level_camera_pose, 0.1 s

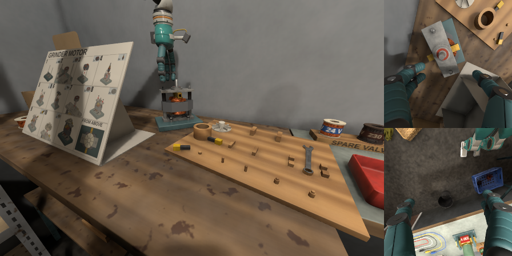R 393 3 -203, 0 100 0, -72 0 70, 126, tips 0 -75 146, 12 74 147, -12 74 147. L -87 18 506, 0 100 0, -7 0 -100, 92, tips 0 57 146, 12 -51 147, -12 -52 147. Base. Head 44 23. Camera 199, 0 38 92, 100 0 0
R598501199500600500428500570126t500500500i500500500m500500500 L478505377500600500493500400092t500500500i500500500m500500500 B500500500 E500500

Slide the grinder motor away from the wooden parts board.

L482504378500600500504500400076t500494500i500511500m500511500
